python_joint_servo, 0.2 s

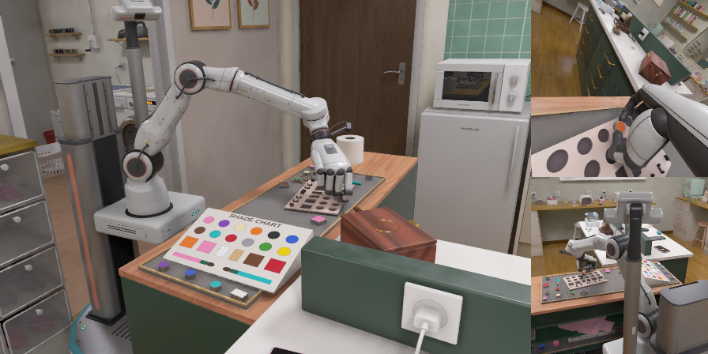R joints -19 29 83 -60 68 68, 737 108 15, 1 0 -100, 67 -75 1, 11, tips 24 44 154, 25 89 156, 9 64 89, -14 60 80, -31 60 72. Torso joints 330. Base. Camera 1099 -1121 535, -42 85 -33, 90 43 -4
arm.servo_j([-0.326, 0.508, 1.455, -1.040, 1.191, 1.183])
arm.gripper.move(0.011)
arm.move_thumb(0.024, 0.044, 0.154)
arm.move_index(0.025, 0.089, 0.156)
arm.move_middle(0.009, 0.064, 0.089)
arm.move_ring(-0.014, 0.060, 0.080)
arm.move_little(-0.031, 0.060, 0.072)
torso.move(0.330)
base.move(0.000, 0.000, 0.000)

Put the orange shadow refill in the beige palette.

arm.servo_j([-0.326, 0.509, 1.454, -1.040, 1.192, 1.181])
arm.gripper.move(0.013)
arm.move_thumb(0.024, 0.043, 0.154)
arm.move_index(0.025, 0.090, 0.156)
arm.move_middle(0.009, 0.063, 0.090)
arm.move_ring(-0.014, 0.059, 0.080)
